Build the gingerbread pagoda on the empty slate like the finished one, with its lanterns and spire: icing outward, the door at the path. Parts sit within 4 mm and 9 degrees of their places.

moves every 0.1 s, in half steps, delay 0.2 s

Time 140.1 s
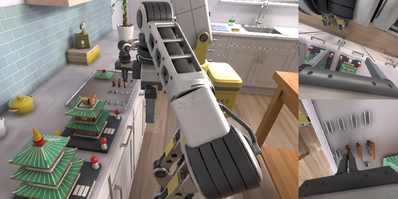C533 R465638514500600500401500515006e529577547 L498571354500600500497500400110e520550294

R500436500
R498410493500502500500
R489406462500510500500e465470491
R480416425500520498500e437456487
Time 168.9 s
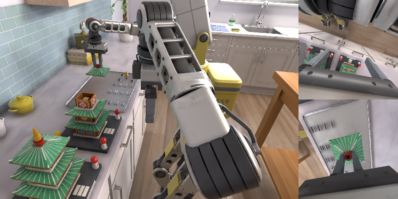C533 R430604491500600501401500516023e490562526 L498571354500600500497500400110e520551295

R510450379
R510452379
R507454380
R508458378
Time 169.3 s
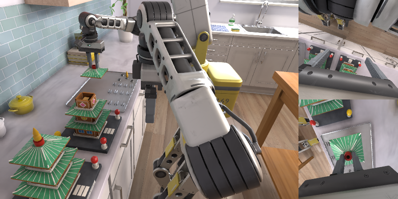C533 R432594465500600501401500516023e481554512 L498571354500600500497500400110e520550294

R509466374
R509478372e475474401
R509486372e480478396
R507494380e486488398
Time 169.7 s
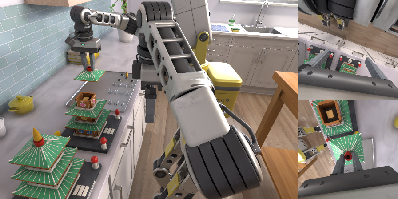C533 R434586438501600501401501516023e474548492 L498571354500600500497500400110e520550294

R506506392
R504518425
R502528466
R499526496
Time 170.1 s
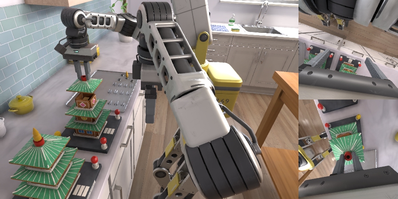C533 R436586413501600501401500516023e472547472 L498571354500600500497500400110e520550294

R499512504
hold
hold
hold
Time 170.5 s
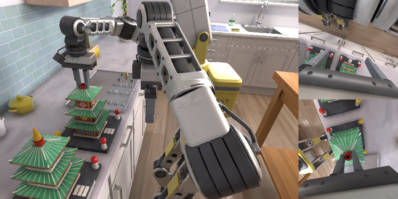C533 R436590411500600501401500516023e471548472 L498571354500600500497500400110e520550294

R500502502
R501506502
R501508502
R500508500
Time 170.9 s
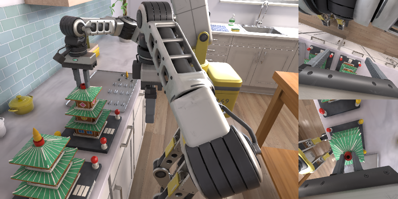C533 R436590411500600501401500516023e471548473 L498571354500600500497500400110e520550294

R500508500
R500506500
R500506502
R500506500
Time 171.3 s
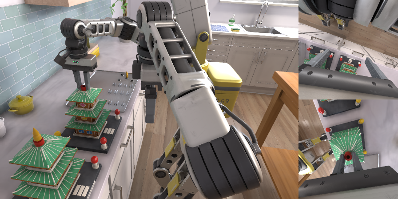C533 R436592411500600501401500516023e470549473 L498571354500600500497500400110e520550294

R500506500
hold
hold
R500502500502500500509
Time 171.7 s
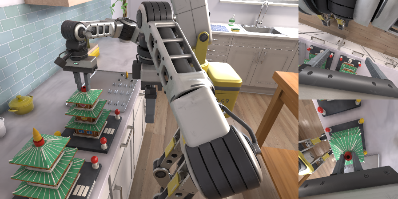C533 R436593411500600500401500516023e470550474 L498571354500600500497500400110e520550294

hold
hold
hold
R500490500
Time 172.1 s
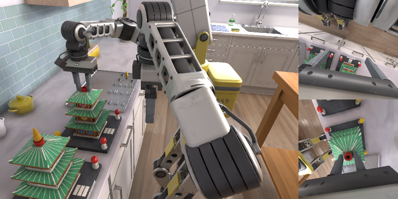C533 R436593411500600501401500516032e470550473 L498571354500600500497500400110e520550294

R500476500
R505464520500498500500
R514458553500494500500
R519468589498486500500
R525490615498476500500
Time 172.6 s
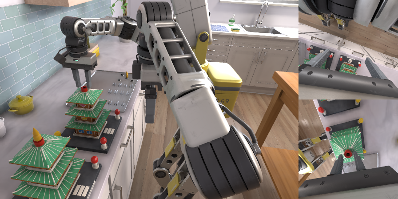C533 R437588414500600501401500515032e472547478 L498571354500600500497500400110e520550294

R528512627500468500500
R530528629500462500500
R530536629500462498500e547532619
R530542627500462498500
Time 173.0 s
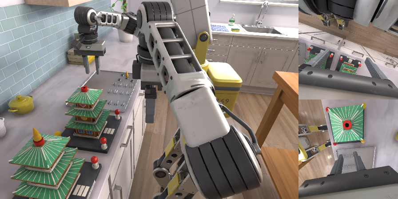C533 R442587439499600500400499496032e477550504 L498571354500600500497500400110e520550294

R529546625502460499500
R529548625502460499500
R529546625500462498500
R529546625500462500500
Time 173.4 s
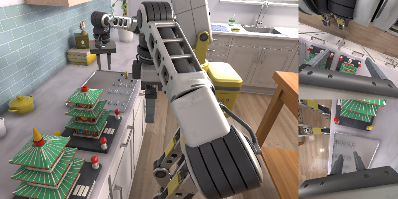C533 R449596466499600500406499467032e491560526 L498571354500600500497500400110e520550294

R529546625500462500500
R529546625500462498500
R529546623500462498500
R529546623502460500500
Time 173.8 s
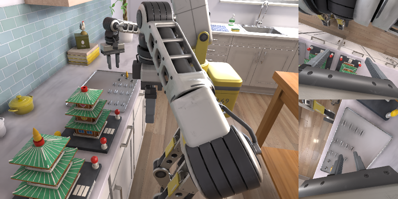C533 R455606494499600500419499442032e510570541 L498571354500600500497500400110e520550294

R527546624502460500500
R527546624502462499500
R526546618500468498500
R525546605500478500500
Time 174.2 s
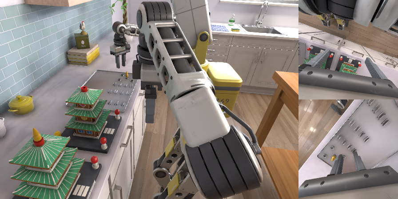C533 R461616521500600500439500421032e529576547 L498571354500600500497500400110e520550294

R519544575502486500500
R507540537502494500500
R500528510
R500512502
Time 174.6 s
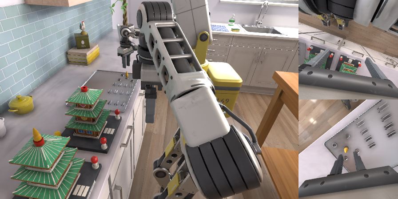C533 R466626540500600500451500413032e537578547 L498571354500600500497500400110e520550294

hold
hold
hold
R500506500
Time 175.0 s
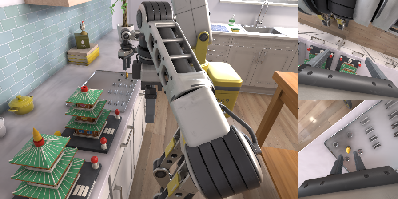C533 R466628541500600500451500413032e537578547 L498571354500600500497500400110e520550294

R498516500
R500530502
R500540502
R500542500
R500542498
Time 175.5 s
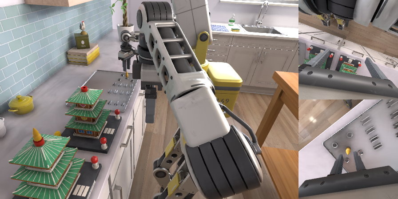C533 R465633541500600500451500413032e537578547 L498571354500600500497500400110e520550294

R500532500
R500522500
hold
hold
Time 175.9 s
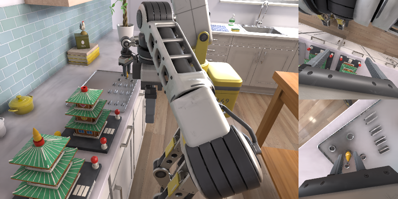C533 R465641541500600500451500413032e537579547 L498571354500600500497500400110e520550294

R500500500
hold
R500500500500500500484
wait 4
R500500500500500500497
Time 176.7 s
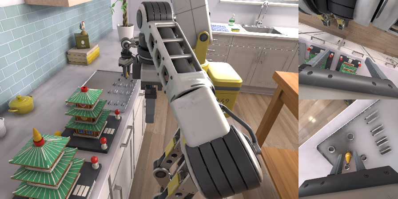C533 R465642541500600500451500413023e537579547 L498571354500600500497500400110e520550294

R500498500
R500486500
R499468498500500500496
R495446480500500500508
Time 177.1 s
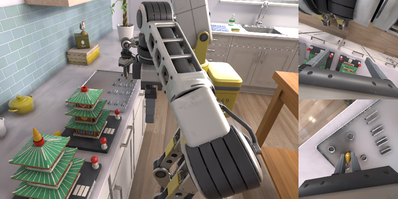C533 R465641541500600500451500413017e537579547 L498571354500600500497500400110e520550294

R490430456
R482430423
R476438397
R475444387
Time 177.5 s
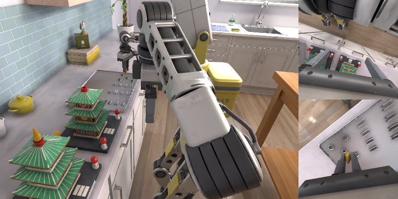C533 R463627531499600500451500413017e533578547 L498571354500600500497500400110e520550294

R473444384
R473446384e418482480
R473446384e411472470
R475446385
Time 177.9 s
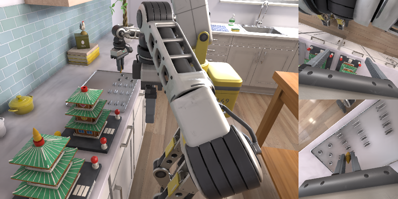C533 R457615506500600501451500413017e517575544 L498571354500600500497500400110e520550294

R475446385
R473446384
R473446384e416450432
R473446384e428436424
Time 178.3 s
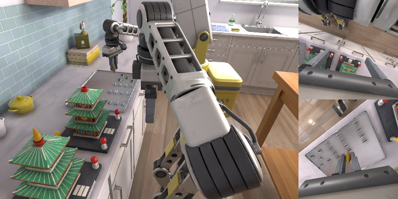C533 R452603481500600501451500413017e497569534 L498571354500600500497500400110e520550294

R473446384e440428417
R473446384e446436410
R473446386e450448403
R475450385e460446395
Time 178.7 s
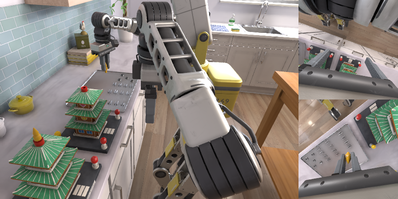C533 R446591456500600501451501413017e483554515 L498571354500600500497500400110e520550294

R474452382e470446388
R472460380e474460380
R472472380e479478377
R474490388
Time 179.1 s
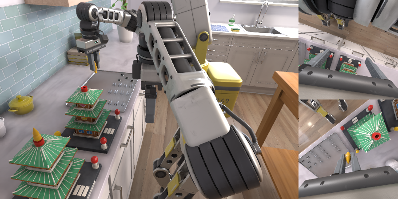C533 R441581431500600501451501413017e475544491 L498571354500600500497500400110e520550294

R478508406
R487524445
R496530484
R500520502
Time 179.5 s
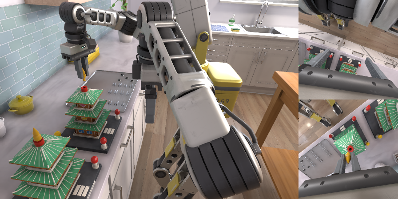C533 R436581411500600501451501413017e473544470 L498571354500600500497500400110e520550294

hold
hold
hold
hold
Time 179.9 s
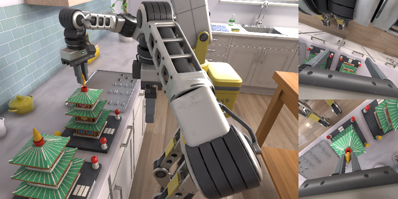C533 R436584411500600500451500413017e472545471 L498571354500600500497500400110e520550294

R500504502
R498508500
R498508500
R500508500
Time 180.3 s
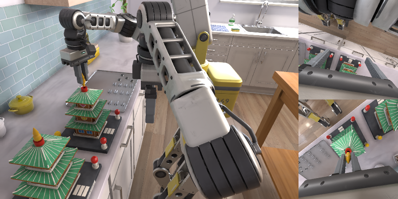C533 R436585411500600500451500413017e472546472 L498571354500600500497500400110e520550294

R502508500
R500508500
R500510500
R500510500
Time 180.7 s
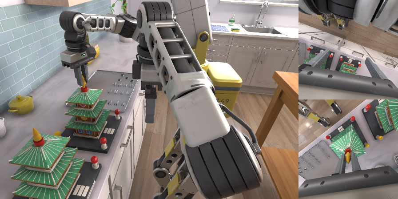C533 R436586411500600500451500413017e472546472 L498571354500600500497500400110e520550294

R500508500
R500508500
R500508500
R500508500
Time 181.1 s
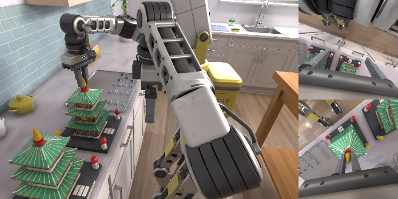C533 R436588411500600500451500413017e471547473 L498571354500600500497500400110e520550294

hold
hold
hold
R500500500500500500540
R500500500500500500540
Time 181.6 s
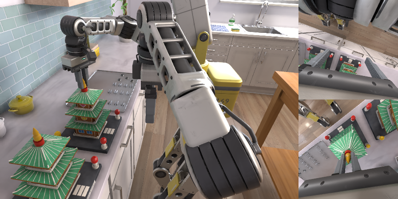C533 R436589411500600500451500413017e471548473 L498571354500600500497500400110e520550294

R500500500500500500535
hold
hold
hold
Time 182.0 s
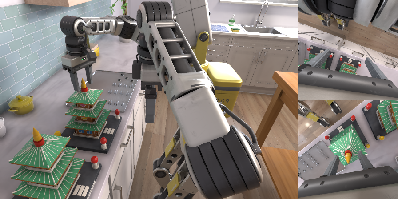C533 R436590411500600500451500413070e471548473 L498571354500600500497500400110e520550294

R500494500
R500482500
R500462498
R500440498
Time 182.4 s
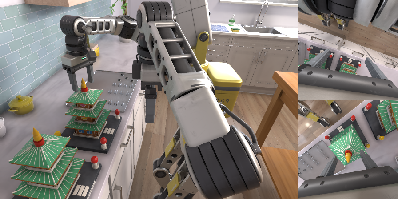C533 R436588411500600500451500413070e471547472 L498571354500600500497500400110e520550294

R513434507
R534442521
R553460534e523462549
R568482542e529460567
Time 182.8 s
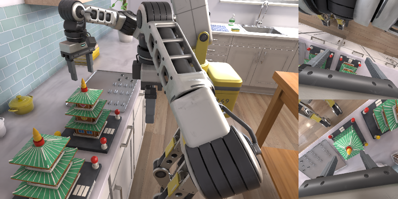C533 R440575413500600500451500413070e474541473 L498571354500600500497500400110e520550294

R573496545e527474573
R575500545e524486570
R574500543
R572500541
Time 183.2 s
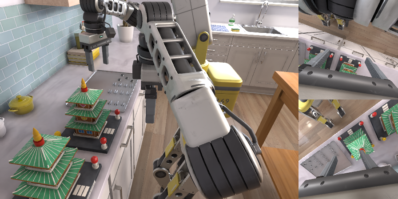C533 R455573422499600500451500413070e480535488 L498571354500600500497500400110e520550294

R559500535
R539500524
R521500514
hold
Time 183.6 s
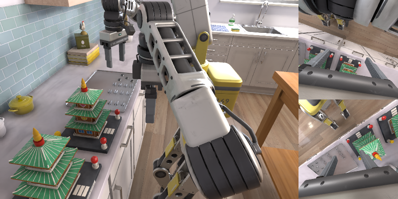C533 R467573430499600500451500413070e484534498 L498571354500600500497500400110e520550294

R502500500
hold
hold
hold
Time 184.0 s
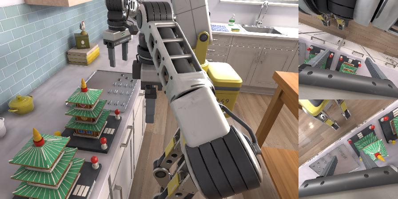C533 R468573430500600500451500413070e485534499 L498571354500600500497500400110e520550294

hold
hold
hold
hold
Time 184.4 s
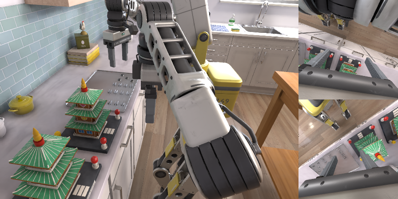C533 R468573430500600500451500413070e485534499 L498571354500600500497500400110e520550294

hold
hold
hold
hold
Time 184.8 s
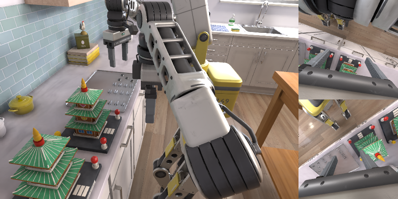C533 R468573430500600500451500413070e485534499 L498571354500600500497500400110e520550294

done
